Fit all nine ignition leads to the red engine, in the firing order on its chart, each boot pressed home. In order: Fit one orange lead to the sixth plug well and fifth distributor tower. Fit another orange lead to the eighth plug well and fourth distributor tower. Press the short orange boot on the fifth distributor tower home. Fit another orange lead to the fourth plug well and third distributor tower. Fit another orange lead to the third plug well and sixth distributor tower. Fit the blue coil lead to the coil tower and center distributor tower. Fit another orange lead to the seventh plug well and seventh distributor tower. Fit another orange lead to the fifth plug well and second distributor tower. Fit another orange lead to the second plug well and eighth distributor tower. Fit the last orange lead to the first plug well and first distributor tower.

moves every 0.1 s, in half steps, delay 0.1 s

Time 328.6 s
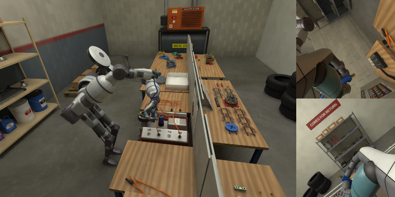C531 R510606500561534572576500435000t525542633i528571634m508555579e365658468 L505697492542508409591499542005t521455652i533429654m509431653e489687663

Lt500514500i500488500m500486501
Lt500512500i500489500m500488500
Lm500492500
Lt500503500
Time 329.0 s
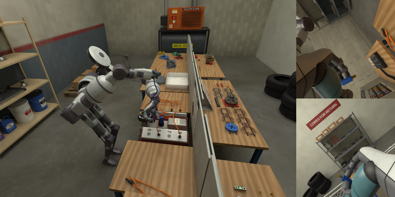C531 R510606500561534572576500435000t525542633i528571634m508555579e365658468 L505697492542508409591499542039t521472653i533413654m509413654e489687663

hold
Lt500499500
L498500504
L487498524
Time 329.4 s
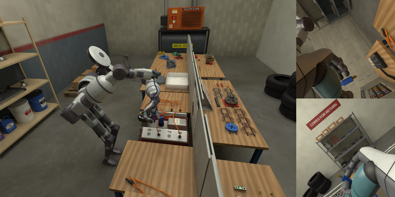C531 R510606500561534572576500435000t525542633i528571634m508555579e365658468 L505697493542508409591499542040t521472653i533412654m509412654e489687663

L472492545500498500500t500503500i500497500m500497500
L450474548500486500500t500505500i500495500m500495500
L429460538502476502500
L417452523502470502500
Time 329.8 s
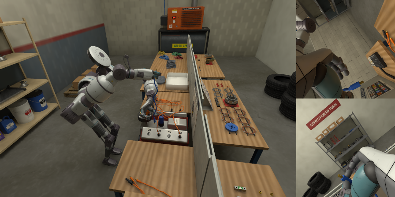C531 R510606500561534572576500435000t525542633i528571634m508555579e365658468 L496692501550508414587499550048t521476653i533408654m509408654e492676673

L420454513504468502500
L422454505504468504500
L430454504504468504500
L442464506502472502500
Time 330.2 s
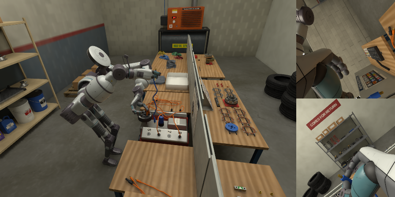C531 R509606500561534572576500435000t525542633i528571634m508555579e365658468 L480682504568511428573500569050t521477653i533407654m509407654e487645668

L456470507502478502500
L474484503502488502500e475446475
Le486472488
L502500498500498500500
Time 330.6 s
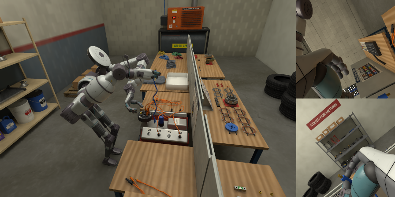C531 R509606500561534572576500435000t525542633i528571634m508555579e365658468 L474678505575512435565500576050t521477653i533407654m509407654e482632663

L504500500
hold
hold
hold
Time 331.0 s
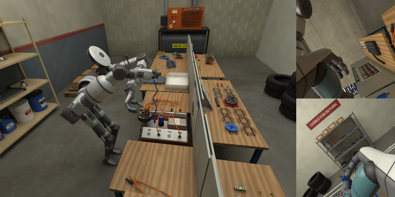C531 R510606500561534572576500435000t525542633i528571634m508555579e365658468 L475678505576512436565500576050t521477653i533407654m509407654e481632663

hold
hold
hold
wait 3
L520514499500510500500t500496500i500503500m500503500
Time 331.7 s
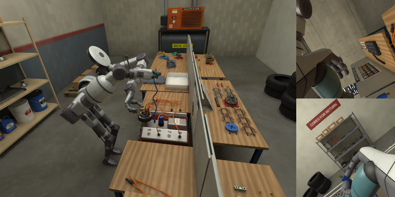C531 R510606500561534572576500435000t525542633i528571634m508555579e365658468 L474678505576512436565500576050t521477653i533407654m509407654e481632663

L542528499500522500500t500495500i500504500m500504500
L562542500500530500500m500504500
L572546500500534500500t500499500i500499500m501500500
L574548498500536498500t501494499i500502500m500502499
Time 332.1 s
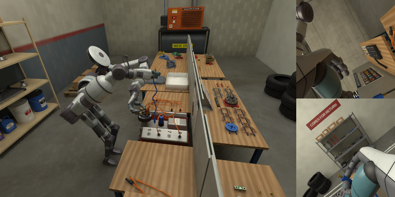C531 R509606500561534572576500435000t525542633i528571634m508555579e365658468 L481683504567512427574500567042t521473653i533410654m509410654e487645669

L572548496500534498500t500500501m500501500
L564542490500530500500t500496500i500502500m500502500
L555532482500524500500t500503501m500500501
L541520473500514500500
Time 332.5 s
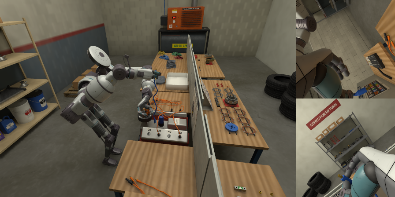C531 R510606500561534572576500435000t525542633i528571634m508555579e365658468 L496694502546512412589499546038t521470653i533412654m509412654e492677673

L529510465500508500500
L521504461t500501500
L517500463
L509500476
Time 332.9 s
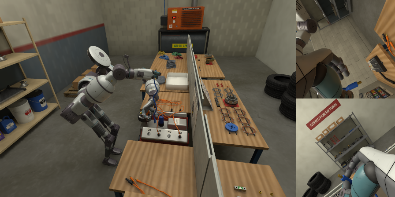C531 R510606500561534572576500435000t525542633i528571634m508555579e365658468 L503696495540512409591499541040t521472653i533412654m509411655e490682664

hold
hold
hold
hold
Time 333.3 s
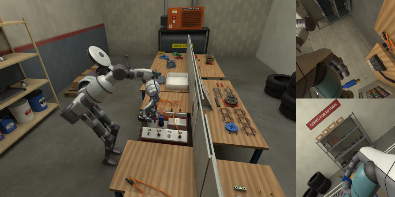C531 R510606500561534572576500435000t525542633i528571634m508555579e365658468 L503696493541512410591499541040t521472653i533412654m509411655e490682663

hold
L506506488496500496500t500496500i500502501m500503500
L511512482492500494500t500494500i500504501m500505500
L508512486m500505500
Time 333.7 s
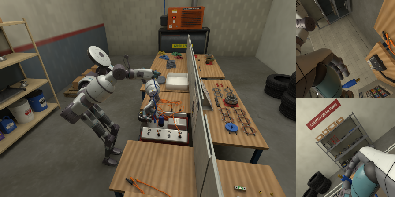C531 R509606500561534572576500435000t525542633i528571634m508555579e365658468 L504697492541510409591498541038t521471653i533412655m509413655e489686661

L504504494t500495500i500507500m500505500
L500498500498498500500t500496500i500507500m500505500
Lt500496500i500507500m500505500
Lt500496500i500507500m500505500
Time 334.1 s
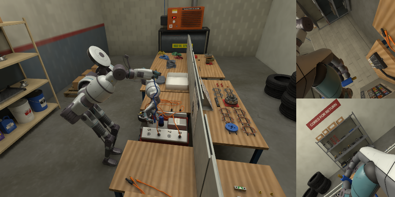C531 R510606500561534572576500435000t525542633i528571634m508555579e365658468 L505698491542508409591498542024t522464653i533420655m509419655e488688661

L502498500t500495500i500507499m500505500
Lt500495500i500507499m500505500
Lt500495500i500507500m500505500
Lt500495500i500505500m500505500
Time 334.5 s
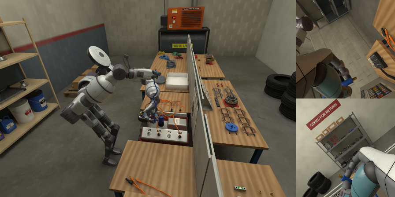C531 R510606500561534572576500435000t525542633i528571634m508555579e365658468 L505698491542508409591498542012t522459654i533428655m509425655e488688661

Lt500500499i500499500m500505500
Lm500505500
Li500499499m500506499
Lt500499500i500502499m500501499
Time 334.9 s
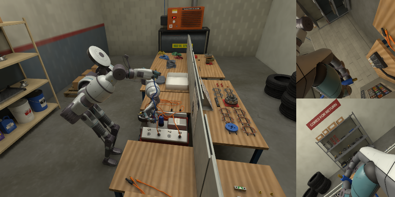C531 R510606500561534572576500435000t525542633i528571634m508555579e365658468 L505698491542508409591498542009t521459653i534428655m509431655e488688661

Lt500493499i499505499m500502499
Rt503513494i501490495 Lt501487497i499508498m500503498
Lt500500501i500500501m500500501
Lt500501501i501501501m500502501
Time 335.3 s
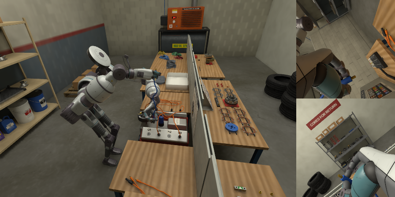C531 R510606500561534572576500435000t525542633i527571635m508555579e365658468 L505698491542508409591498542000t522451651i533434653m509435653e488688661

Lt499501502i501502501
Lt500497500i500504500
Lt500495500
Lt500497499i499502499m500501499
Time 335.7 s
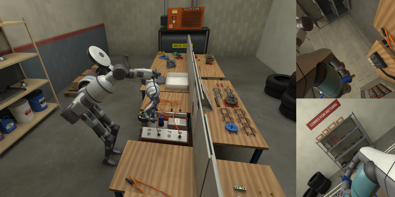C531 R510606500561534572576500435000t526542633i527571635m508555579e365658468 L505698491542508409591498542000t521452653i534435655m509436654e488688661

Lt501492497i499505498m500504498
Lt502487495i498508497m499507497
Lt501491497i499505498m499504498
Lt500499500i499500500m500499500
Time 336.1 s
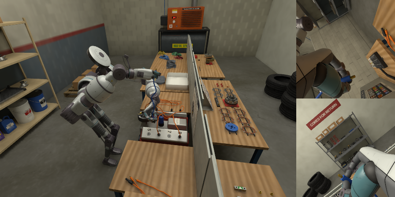C531 R510606500561534572576500435000t526542633i527571635m508555579e365658468 L505698491542508409591499542000t521450652i533437654m509438654e488688661

Lt500502501i500498501m500498501
Lt500503501i500498501m500498501
Li500498500m500498500
Lt500502500m500497500
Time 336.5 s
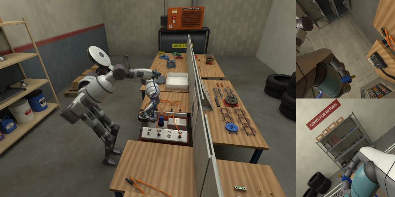C531 R510606500561534572576500435000t526542633i527571635m508555579e365658468 L505698491542508409591499542000t521452653i533434655m509436654e488688661

Lt500504500i500496500m500495500
Lt500507500i500491500m500491500
Lt500510500i500489500m500489500
Lt500512500i500488500m500487500
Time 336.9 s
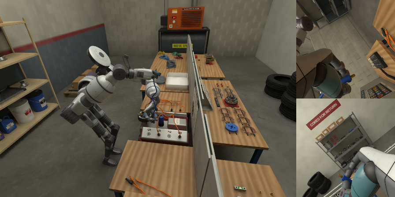C531 R510606500561534572576500435000t526542633i527571635m508555579e365658468 L505698491542508409591498542008t521457653i533429655m509429654e488688661

Lt500512500i500488500m500488501
Rt501513493 Lt500511500i500489500m500489500
Lt500506500
hold
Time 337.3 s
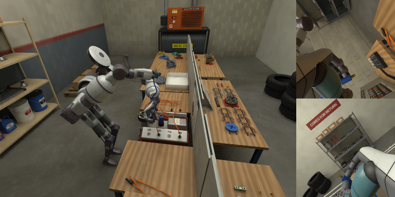C531 R510606500561534572576500435000t525543633i527571635m508555579e365658468 L505698491542508409591498542036t521471653i533414655m509414654e488688661

hold
hold
L496500508
L485496530
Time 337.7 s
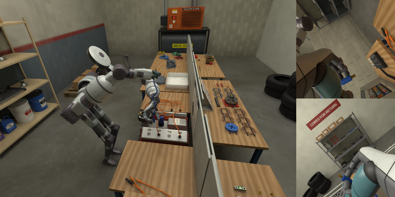C531 R510606500561534572576500435000t525543632i527571635m508555579e365658468 L505698491542508409591498542040t521473653i533412655m509412654e489688662

L470488547500494500500t501502500i500498500m500498500
L444472546500484502500t501505500i500495500m500495500
L425458535502476502500
L419452521504470502500t500503500
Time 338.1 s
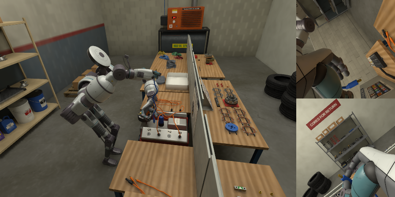C531 R510606500561534572576500435000t525543632i527571635m508555579e365658468 L497694499549508413587499549046t522475653i533409655m509409654e491675672

L422452511504468504500
L426456506502466504500
L432458506502468502500
L444464508504474502500
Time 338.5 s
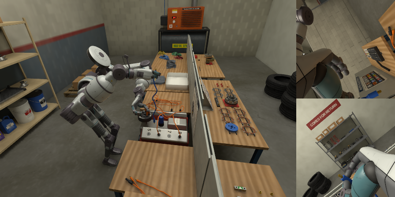C531 R509606500561534572576500435000t525543632i527571635m508555579e365658468 L481684502567510427573500568050t522477653i533407655m509407654e486644666

Rt502512495i502488494 L460472507504480502500
L480486503
L494496500
hold
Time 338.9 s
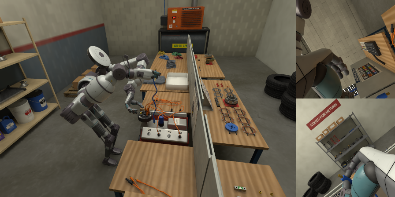C531 R509606500561534572576500435000t525543633i527571635m508555579e365658468 L474679504575512436565500576050t522477653i533407655m509407654e482633662

hold
hold
hold
hold
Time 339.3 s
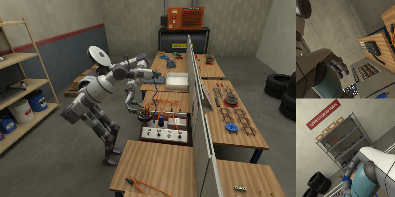C531 R510606500561534572576500435000t525543633i527571635m508555579e365658468 L475679504575512435565500576050t522477653i533407655m509407654e482633662

hold
L500500500
hold
hold
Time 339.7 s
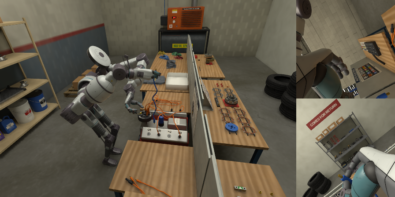C531 R510606500561534572576500435000t525543633i527571635m508555579e365658468 L475679504575512435565500576050t522477653i533407655m509407654e482633662

hold
hold
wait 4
L518512499500510500500t500498500i500501500
L540526497500520500500t500495500i500504500m500503500
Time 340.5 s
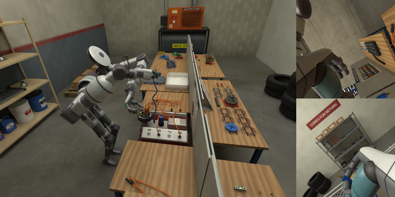C531 R509606500561534572576500435000t525543633i527571635m508555579e365658468 L475679503574512433567500574049t522477653i533407655m509407654e483635663

L562540500498528500500i500505500m500504500
L570546500498534500500m500504500
L576550501500536500500t500496500m500501500
L574548496500534500500t499500500
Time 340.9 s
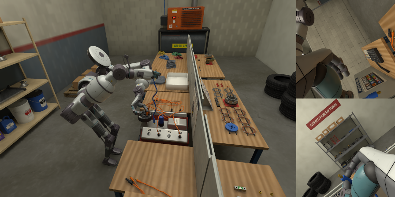C531 R510606500561534572576500435000t525543633i527571635m508555579e365658468 L488689502557512419582500557040t522472653i533412655m509411654e490660672

L564542488500530500500m500501500
L555532482500522500500t500501500
L541518471500514500500
L529510465500508500500
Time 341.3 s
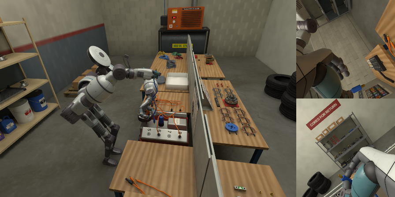C531 R510606500561534572576500435000t525543633i527571635m508555579e365658468 L499696499542513410591500543040t521472653i533412655m509412654e491679670

L519504461
L517500463
L509500476
hold
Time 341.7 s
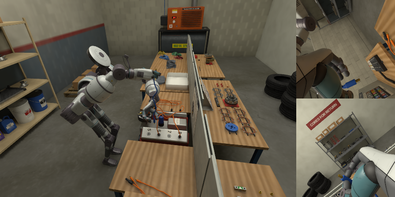C531 R510606500561534572576500435000t525543633i527571635m508555579e365658468 L503696491541513409591500541040t521472653i533412655m509412654e489682662

hold
hold
hold
hold
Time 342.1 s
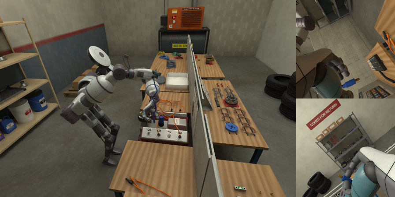C531 R510606500561534572576500435000t525543633i527571635m508555579e365658468 L503696492541513410591500541040t521472653i533412655m509412654e489682662

L502500498
hold
hold
hold
L500502502494500498500t500496500i500504500m500502501
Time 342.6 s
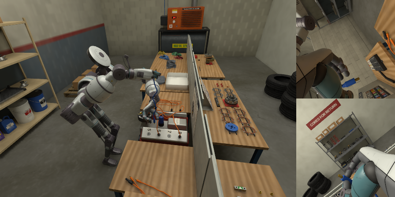C531 R510606500561534572576500435000t525543633i527571635m508555579e365658468 L503696491541513410591500541040t521472653i533412655m509412654e489682662

L502504502490500496500t500495500i500505500m500504501
Lt500495500i500505500m500504500
Lt500496500i500505500m500506500
Lt500496500i500505500m500506500
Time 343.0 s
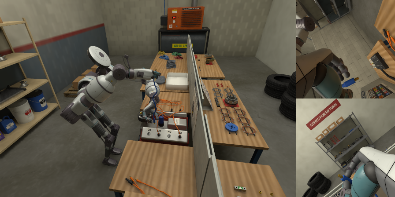C531 R510606500561534572576500435000t525543633i527571635m508555579e365658468 L504697492541508409591500541030t522467653i533417655m509416655e489687662

Lt500496500i500505500
Lt500496500i500505500m500506500
Lt500496500i500505500m500506500
Rt501511495i502488493 Lt500496500i500506500m500506500
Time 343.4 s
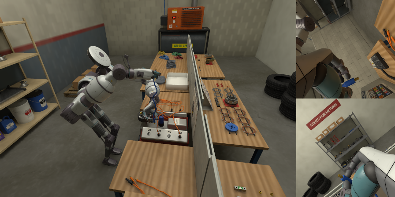C531 R509606500561534572576500435000t525543633i527571635m508555579e365658468 L503696492541508409591500541019t522463653i533423655m509423655e489687662

Lt500496500i500506500m500506500
Lt500495500i500506500m500506500
Lt499500500i500501500m500506500
Lm500506499
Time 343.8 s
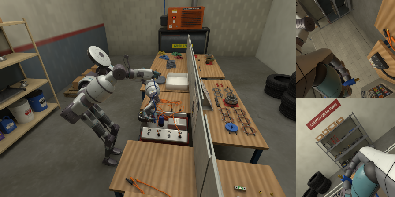C531 R510606500561534572576500435000t524543633i527571635m508555579e365658468 L504697492541508409591500541010t522460654i534429655m509430655e489687662

Lt500493498i500505498m500503498
Lt501486497i499508498m500504497
Lt502480494i498511497m500506496
Lt502480494
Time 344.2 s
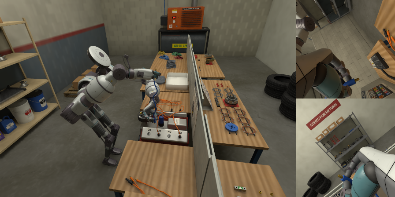C531 R510606500561534572576500435000t524543633i527571635m508555579e365658468 L504697492541508409591500541008t521460654i534430655m509432654e489687662

Lm499508496
hold
hold
Lt502483495i499508497m499506497
Lt502491497i499502498m500500499
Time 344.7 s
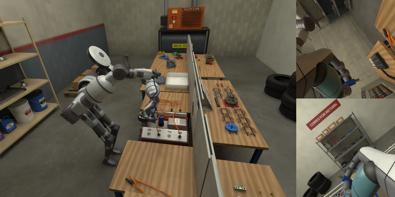C531 R510606500561534572576500435000t524543633i527571635m508555579e365658468 L503697492541508409591500541008t521459653i534430655m509432654e489687662

Lt501500499i500494499m500492500
Lt501504500i500492500m500490500
Lt501505500i500493499m500491500
Li500495500m500495500
